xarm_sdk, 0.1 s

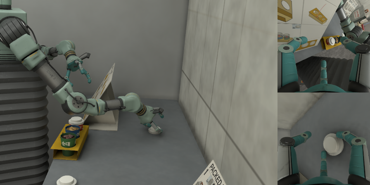R 716 -240 41, 74 23 -63, -61 -18 -77, 76, tips 0 -46 147, 40 23 147, -40 23 146. L 385 23 229, 13 -81 -57, -4 -58 81, 98, tips 0 57 147, 49 -28 147, -49 -28 147. Base. Camera -73 -1619 683, 42 86 -29, 91 -42 6
right.set_servo_cartesian([716.3, -239.8, 41.4, -129.3, 0.2, -73.0])
right.set_gripper_position(454)
right.move_thumb(0.0, -46.1, 146.8)
right.move_index(39.8, 23.1, 146.6)
right.move_middle(-39.8, 22.7, 146.2)
left.set_servo_cartesian([385.1, 23.4, 228.8, 125.2, -6.3, 4.5])
left.set_gripper_position(586)
left.move_thumb(0.0, 57.4, 147.1)
left.move_index(49.5, -28.5, 147.0)
left.move_middle(-48.9, -28.3, 147.0)
base.move(0.0, 0.0, 0.0)

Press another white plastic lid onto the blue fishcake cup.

right.set_servo_cartesian([717.6, -239.8, 38.7, -129.4, 0.2, -73.1])
right.set_gripper_position(348)
right.move_thumb(0.0, -34.1, 146.8)
right.move_index(29.8, 17.1, 146.6)
right.move_middle(-29.8, 16.7, 146.2)
left.set_servo_cartesian([385.4, 23.4, 228.6, 125.3, -6.3, 4.5])
left.set_gripper_position(589)
left.move_thumb(0.0, 57.1, 147.2)
left.move_index(49.7, -28.7, 147.0)
left.move_middle(-49.3, -28.5, 147.0)
base.move(0.2, 0.1, 0.0)
